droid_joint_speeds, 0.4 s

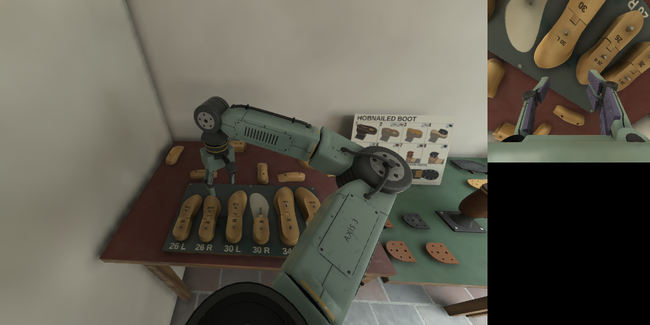R joints 48 101 -73 119 109 -99 37, 612 93 933, -1 0 -100, -60 80 1, 66. Torso joints 614. Base. Camera 241 3 1352, 76 3 -65, 4 -100 0

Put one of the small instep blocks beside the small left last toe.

[-0.58, 0.06, -0.20, -0.73, -0.13, -0.02, -1.60, 0.45, 0.001, 0.000, 0.000, 0.000]
